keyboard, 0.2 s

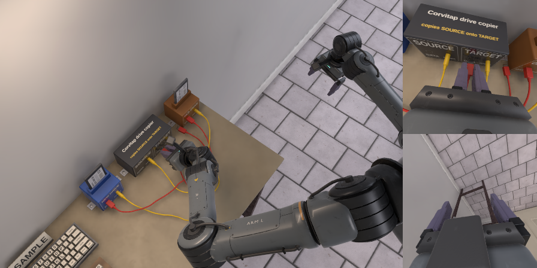R 458 1181 864, -11 99 1, 60 7 -80, 94. L -98 1241 605, -58 67 46, 63 0 78, 16. Base. Camera 2144, 1 88 48, 100 -2 0

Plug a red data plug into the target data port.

L> a3 w3 x16
